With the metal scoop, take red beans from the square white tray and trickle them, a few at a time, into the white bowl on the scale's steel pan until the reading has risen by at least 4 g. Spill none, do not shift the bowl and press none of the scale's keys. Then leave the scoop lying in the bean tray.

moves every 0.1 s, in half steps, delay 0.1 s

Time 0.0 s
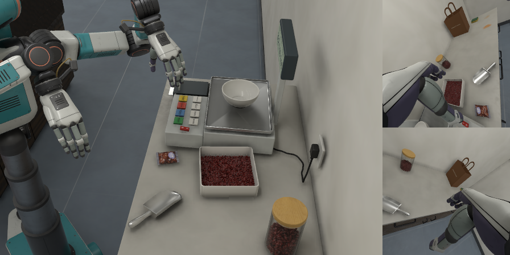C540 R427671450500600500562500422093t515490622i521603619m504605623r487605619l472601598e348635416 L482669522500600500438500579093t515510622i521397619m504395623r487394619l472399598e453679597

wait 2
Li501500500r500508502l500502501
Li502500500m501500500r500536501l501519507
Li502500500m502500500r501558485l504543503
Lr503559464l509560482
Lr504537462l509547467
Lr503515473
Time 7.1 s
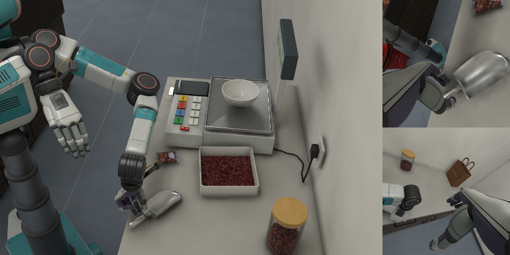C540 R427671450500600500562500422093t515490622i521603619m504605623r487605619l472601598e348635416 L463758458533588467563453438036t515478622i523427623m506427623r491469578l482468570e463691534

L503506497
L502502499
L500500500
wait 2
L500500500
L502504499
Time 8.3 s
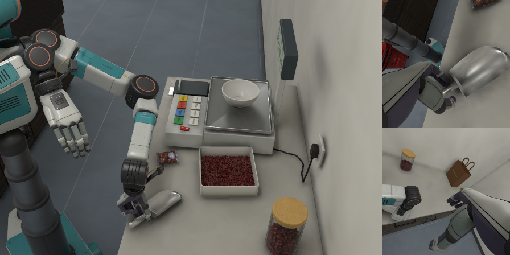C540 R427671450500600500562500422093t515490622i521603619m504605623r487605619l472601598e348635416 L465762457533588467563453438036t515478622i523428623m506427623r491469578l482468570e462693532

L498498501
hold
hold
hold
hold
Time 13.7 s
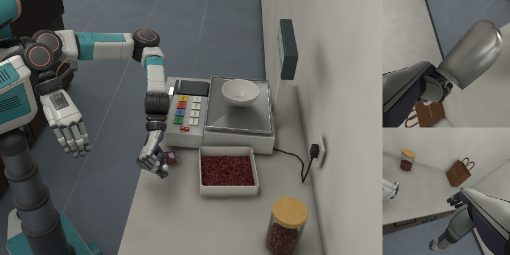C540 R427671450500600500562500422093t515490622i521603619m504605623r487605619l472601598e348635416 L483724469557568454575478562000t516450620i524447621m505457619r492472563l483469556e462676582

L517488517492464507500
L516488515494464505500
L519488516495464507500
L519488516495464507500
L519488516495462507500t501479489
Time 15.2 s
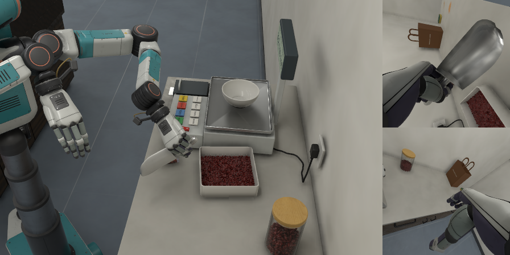C540 R427671450500600500562500422093t515490622i521603619m504605623r487605619l472601598e348635416 L502716486565575511483500599000t516450620i525447621m505458619r492472563l483469556e460673586

L547502542496464495500i494520491
L549502545495464494500m499511492
L552502545495464494500
L552502545495464494500
L551504544496464493500
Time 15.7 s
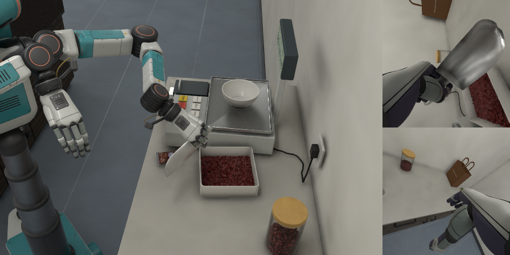C540 R427671450500600500562500422093t515490622i521603619m504605623r487605619l472601598e348635416 L516717499562573529451507587000t516451620i524447621m505458619r492471563l483469556e460673587

L550504546496464493500
L550504546495464494500t500482490m498512492
L552502545495464494500
L552502545495464494500
L553502547496464493500m498511492
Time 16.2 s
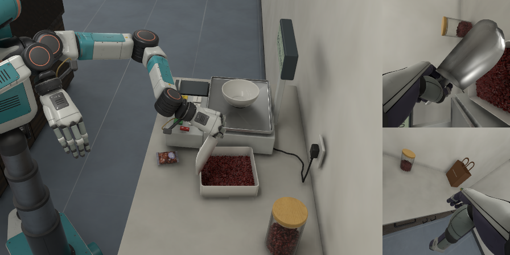C540 R427671450500600500562500422093t515490622i521603619m504605623r487605619l472601598e348635416 L531719512552572546424514564000t516451620i524447621m505458619r492472563l483469556e461677584

L553502547496464493500e508516475
L552502545495464494500e509512474
L551502544495464494500
L549502542498466494500i494521490
L541502536498472494500
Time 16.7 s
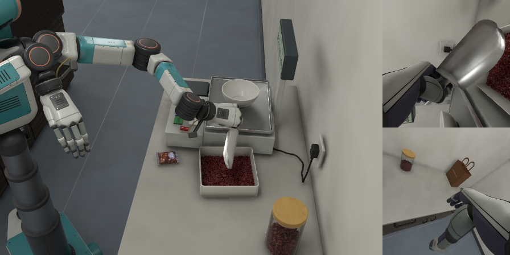C540 R427671450500600500562500422093t515490622i521603619m504605623r487605619l472601598e348635416 L545720525537571559408521533000t516451620i524447621m505458619r492472563l483469556e462681577

L530502529496478495500
L523498520497486497500
L513498512499492498500
L504500505499496498500
L501498502m498511492
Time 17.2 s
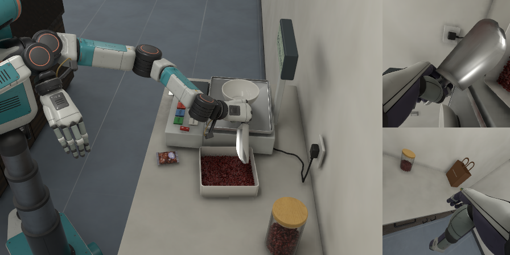C540 R427671450500600500562500422093t515490622i521603619m504605623r487605619l472601598e348635416 L552721532529571563404524517000t516451620i525448620m505459619r492472563l483469556e464684571

hold
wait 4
L497496500
hold
L498498501t499481490
Li493521489
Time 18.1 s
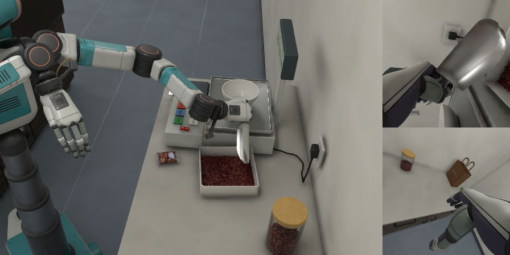C540 R427671450500600500562500422093t515490622i521603619m504605623r487605619l472601598e348635416 L552720532530571563405524517000t516451620i525448620m505459619r492472563l483469556e464685571

hold
L500502500
L500508497502498499500m498511491
L501518492504498499500
L504528489504498499500
L505542485507496499500
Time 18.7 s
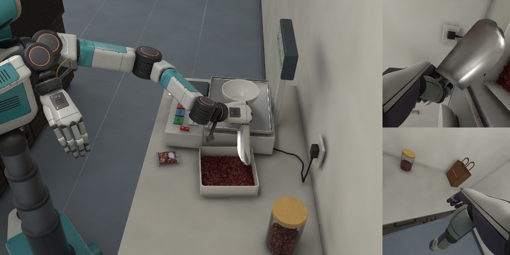C540 R427671450500600500562500422093t515490622i521603619m504605623r487605619l472601598e348635416 L552723531529570565404524517000t516450620i525448620m505460618r492472563l483469556e464686569

L507552481509494498500i493521489m498510493
L507556481509494498500t500482491
L504554483509496498500i493522489
L499548490506496498500
L495538497503496497500
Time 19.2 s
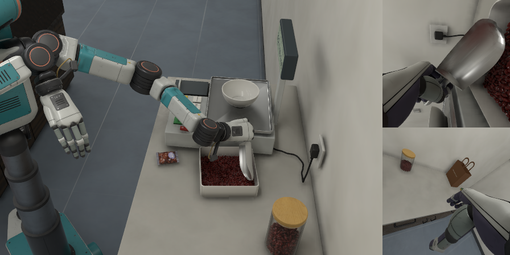C540 R427671449500600500562500422093t515490622i521603619m504605623r487605619l472601598e348635416 L554737527527564572404524514000t516450620i525448620m505460618r492472563l483469556e463694556

L490530501503498497500
L484524500503498497500m499509493
L479516503m499508494
L474510504t501484492i494520490m499507495
L470506505502498499500t502481490i494521489m499508494
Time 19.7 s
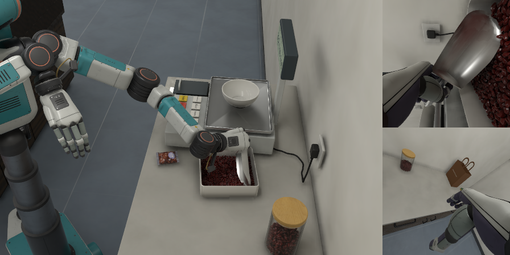C540 R427671449500600500562500422093t515490622i521603619m504605623r487605619l472601598e348635416 L551745526526562574404526512000t515450620i524449620m505461617r492472563l483469556e461699554

L464504502e499496520
L462502501501500502500t503481490m499506496
L463500503
L463500500
L463500500503500500500
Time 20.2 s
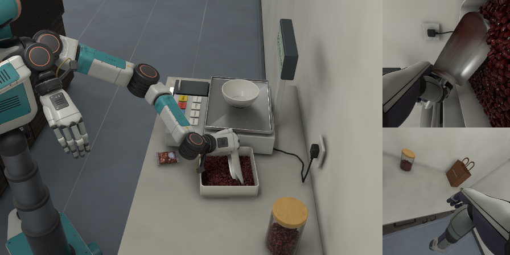C540 R427671450500600500562500422093t515490622i521603619m504605623r487605619l472601598e348635416 L541746527526561575404527512000t515450620i523449620m505461617r492472563l483469556e460698560

L463498500504500499500
L463498500504500499500
L463496500506500498500
L463498500
L466496500504498502500
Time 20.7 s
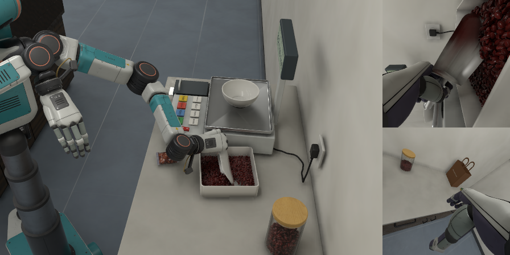C540 R427671450500600500562500422093t515490622i521603619m504605623r487605619l472601598e348635416 L531746527527558577405528512000t515450620i523449620m505461617r492472563l483469556e459699564

L472496501502496506500
L477496498499492514500
L485496497496490520500i494522488
L492494497491488523500
L496494498489486528500
